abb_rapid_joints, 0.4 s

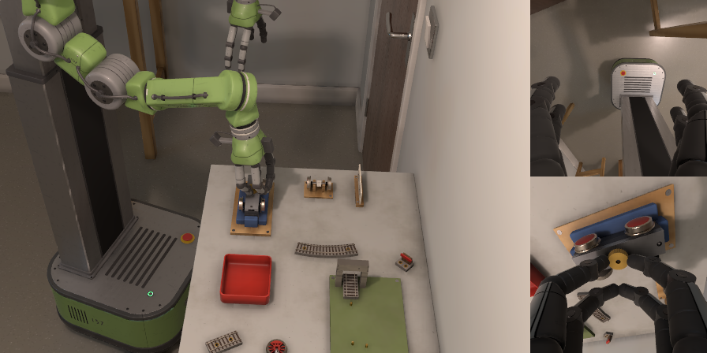R joints 2 -12 59 62 140 120 46, 545 -210 77, 20 1 -98, -3 100 1, 18, tips 19 -17 146, 18 17 146, -18 6 142, -18 -6 142. L joints -6 -59 93 82 111 158 -153, 350 169 160, 0 0 -100, 0 -100 0, 126, tips 18 74 147, 18 -74 147, -18 -74 147, -18 74 147. Torso joints 777. Base. Camera 982 -1266 1148, -28 69 -67, 93 38 1
T_ROB_R: MoveAbsJ [2.1,-12.0,58.8,62.0,140.4,119.8,45.5], vmax, fine, tool0;
T_ROB_R: g_MoveTo 18.0;
T_ROB_R: Set_thumb [18.5,-17.0,146.1];
T_ROB_R: Set_index [18.4,17.0,146.3];
T_ROB_R: Set_middle [-18.4,6.0,142.3];
T_ROB_R: Set_ring [-18.4,-6.5,142.3];
T_ROB_L: MoveAbsJ [-6.0,-58.9,93.4,82.0,110.9,158.4,-153.1], vmax, fine, tool0;
T_ROB_L: g_MoveTo 126.1;
T_ROB_L: Set_thumb [18.4,74.0,146.6];
T_ROB_L: Set_index [18.4,-74.1,146.5];
T_ROB_L: Set_middle [-18.4,-74.1,146.5];
T_ROB_L: Set_ring [-18.4,74.1,146.5];
Set_torso [776.7];
Set_base [0.0,0.0,0.0];

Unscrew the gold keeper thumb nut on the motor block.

T_ROB_R: MoveAbsJ [5.7,-10.1,63.9,51.7,147.3,124.4,-13.2], vmax, fine, tool0;
T_ROB_R: g_MoveTo 3.1;
T_ROB_R: Set_thumb [18.4,-6.5,141.8];
T_ROB_R: Set_index [18.4,1.4,140.1];
T_ROB_R: Set_middle [-18.4,2.1,140.3];
T_ROB_R: Set_ring [-18.4,-2.4,140.7];
Set_base [0.1,0.2,0.0];
